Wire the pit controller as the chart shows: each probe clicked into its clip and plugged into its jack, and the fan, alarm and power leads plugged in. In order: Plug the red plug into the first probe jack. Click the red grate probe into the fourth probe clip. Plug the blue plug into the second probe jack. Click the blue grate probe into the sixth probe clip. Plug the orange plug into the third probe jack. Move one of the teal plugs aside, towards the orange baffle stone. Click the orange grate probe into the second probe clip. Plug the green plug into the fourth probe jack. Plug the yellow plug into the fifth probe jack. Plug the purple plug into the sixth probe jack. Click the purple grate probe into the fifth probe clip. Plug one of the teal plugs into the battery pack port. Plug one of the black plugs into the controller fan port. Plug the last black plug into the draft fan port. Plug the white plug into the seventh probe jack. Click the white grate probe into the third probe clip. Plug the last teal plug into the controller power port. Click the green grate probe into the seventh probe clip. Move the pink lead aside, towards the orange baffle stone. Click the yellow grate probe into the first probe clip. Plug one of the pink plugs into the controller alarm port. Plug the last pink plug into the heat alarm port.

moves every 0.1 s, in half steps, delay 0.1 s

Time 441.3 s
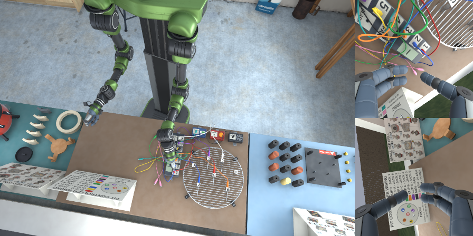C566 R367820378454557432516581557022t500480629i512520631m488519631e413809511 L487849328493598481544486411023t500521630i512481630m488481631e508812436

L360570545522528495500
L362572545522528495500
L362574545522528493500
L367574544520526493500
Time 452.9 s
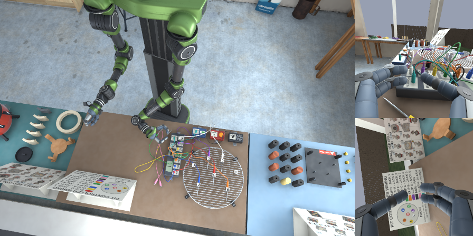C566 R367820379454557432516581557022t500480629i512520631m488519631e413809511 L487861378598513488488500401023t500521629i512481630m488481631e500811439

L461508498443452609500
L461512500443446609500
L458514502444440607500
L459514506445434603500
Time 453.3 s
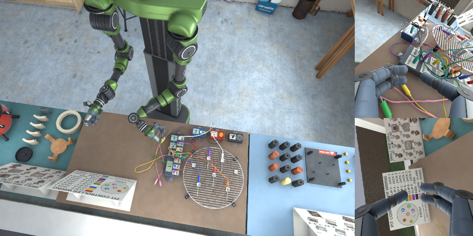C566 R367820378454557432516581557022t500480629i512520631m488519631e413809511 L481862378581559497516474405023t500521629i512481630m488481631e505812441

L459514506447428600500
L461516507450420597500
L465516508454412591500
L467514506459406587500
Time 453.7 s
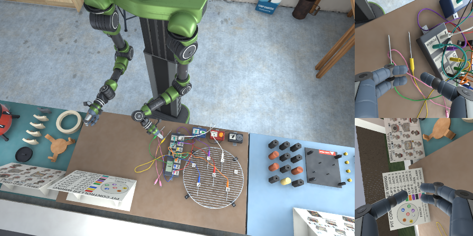C566 R367820379454557432516581557022t500480629i512520631m488519631e413809511 L473866378531595494570473434023t500521629i512481630m488481631e512812446

L471512507465398582500
L475512508472392577500
L480512507477388573500
L484510506485384566500
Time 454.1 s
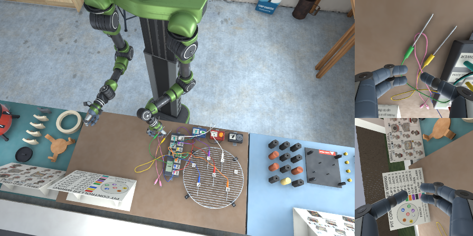C566 R367820378454557432516581557022t500480629i512520631m488519631e413809511 L467869379492597478599505485023t500521629i512480630m488481631e518811452

L488508505490380562500
L492508506498376555500
L494510507506374549500
L496510507513372545500
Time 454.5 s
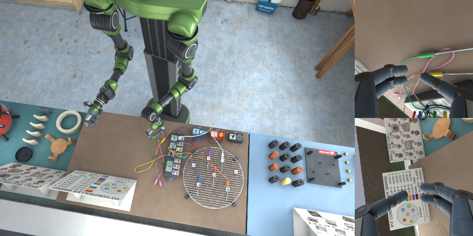C566 R367820379454557432516581557022t500480629i512520631m488519631e413809511 L464870379479589460580539545023t500521629i512480630m488481631e521811456

L498510508521372538500
L498508508526370534500
L496508507534372529500
L496508509539372525500
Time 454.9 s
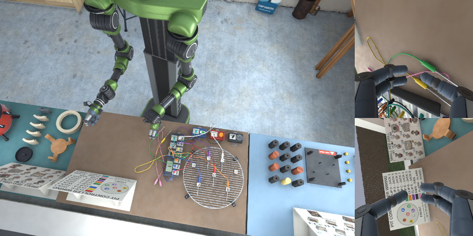C566 R367820379454557432516581557022t500480629i512520631m488519631e413809511 L463872380490589455520546587023t500521629i512480630m488481631e519811457

L498508508546376520500
L498506508550380515500
L499502506547396510500
L499500504540420506500
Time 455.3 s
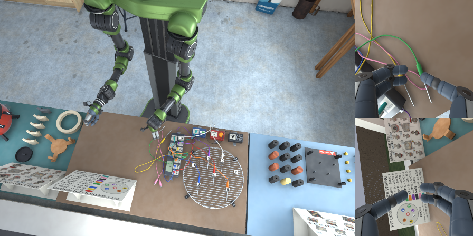C566 R367820378454557432516581557022t500480629i512520631m488519631e413809511 L463873381504597475452523585023t500521629i512480630m488481631e515812453

L501500502526448505500
L501500502
L501498502506490501500
hold
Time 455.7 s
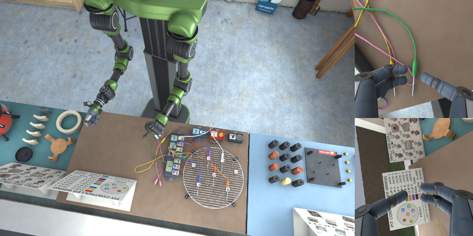C566 R367820378454557432516581557022t500480629i512520631m488519631e413809511 L462874382506600495424508565023t500521629i512480630m488481631e513812450

hold
hold
L500506502
L500514502
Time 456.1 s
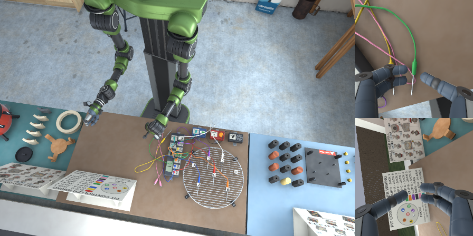C566 R367820378454557432516581557022t500480629i512520631m488519631e413809511 L462874382506600496424507564023t500521629i512480630m488481631e512812450

L500526502500498500500
L500534502
L498540501
L498542501
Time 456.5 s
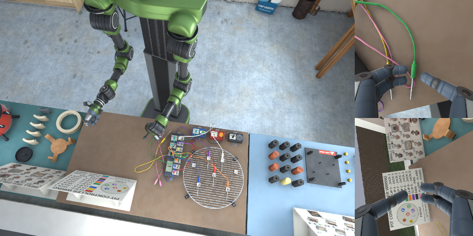C566 R367820378454557432516581557022t500480629i512520631m488519631e413809511 L462877382506600496423507564023t500521629i512480630m488481631e512812449

L500540502498500501500
L500534502
L499522506
L494512507
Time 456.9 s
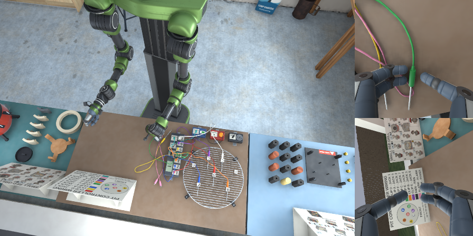C566 R367820378454557432516581557022t500480629i512520631m488519631e413809511 L462884382506600496423507563023t500521629i512480630m488481631e512812449

L491504510
L489500512
L488500514
L488500514t500501501
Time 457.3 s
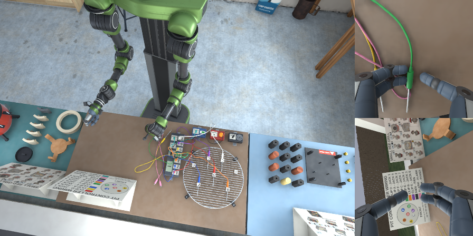C566 R367820378454557432516581557022t500480629i512520631m488519631e413809511 L461885383505600495423507563022t500520629i512480630m488481631e512812449

L489500512
hold
L499500504t500502501
L504500499
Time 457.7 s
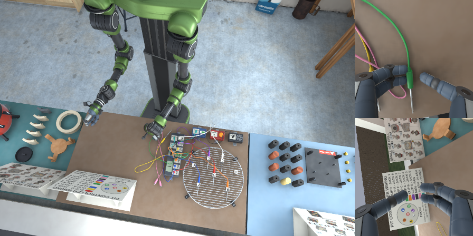C566 R367820378454557432516581557022t500480629i512520631m488519631e413809511 L459885385505600495423507563022t500519629i512480630m488481631e512812449

L504506499
L504512501t500502501
hold
L504512501
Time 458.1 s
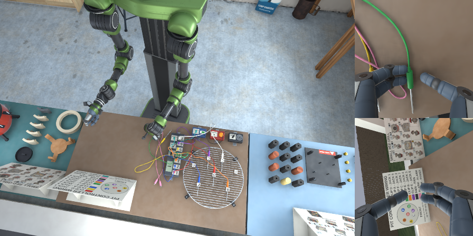C566 R367820379454557432516581557022t500480629i512520631m488519631e413809511 L459885385505600495423507563022t500520628i512480630m488481631e512812449

Lt500502503
hold
hold
Lt500503504
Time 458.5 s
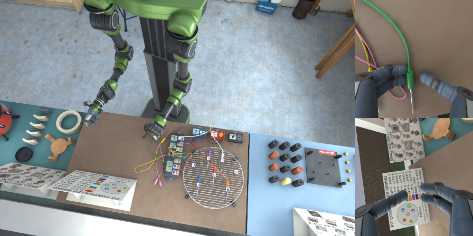C566 R367820379454557432516581556022t500480629i512520631m488519631e413809511 L459885385505600496423506564022t500520628i512480630m488481631e512812449

Lt500497502i500505500m500505500
L506512501
L506514501t500497501m500505500
Lt500497501i500505500m500505500
